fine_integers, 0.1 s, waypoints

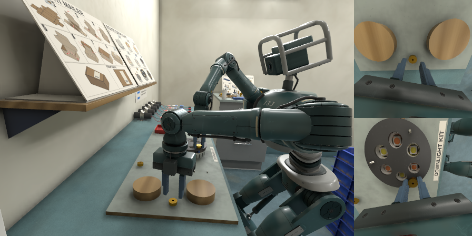R 395 56 73, 0 0 -100, -98 -18 0, 23. L 482 369 56, 0 1 -100, -97 25 0, 35. Base. Camera 455 828 392, 5 -97 -25, -100 -6 3
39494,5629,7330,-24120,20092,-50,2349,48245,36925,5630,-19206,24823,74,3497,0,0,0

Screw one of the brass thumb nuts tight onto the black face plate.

39498,5545,7303,-26511,16796,-35,3349,48264,36902,5624,-19127,24867,96,3497,41,26,3
